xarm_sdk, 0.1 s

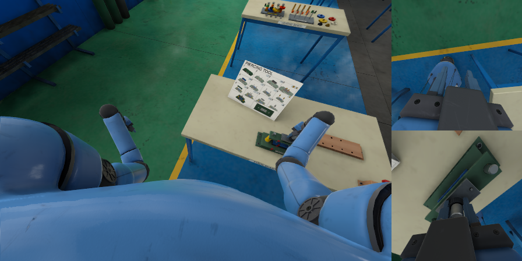R 525 -527 137, 1 -1 -100, -76 -65 0, 31. L 393 479 144, 0 0 -100, 85 -52 0, 44. Base. Camera 93 12 875, 47 8 -88, 16 -99 0
right.set_servo_cartesian([524.5, -526.6, 137.4, 180.0, -0.6, -49.6])
right.set_gripper_position(283)
left.set_servo_cartesian([393.0, 478.8, 144.1, 179.9, 0.1, 58.7])
left.set_gripper_position(399)
base.move(0.0, 0.0, 0.0)

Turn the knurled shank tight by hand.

right.set_servo_cartesian([526.1, -528.2, 137.1, 180.4, -0.8, -78.7])
right.set_gripper_position(188)
left.set_servo_cartesian([393.4, 478.2, 144.3, 180.0, 0.1, 58.6])
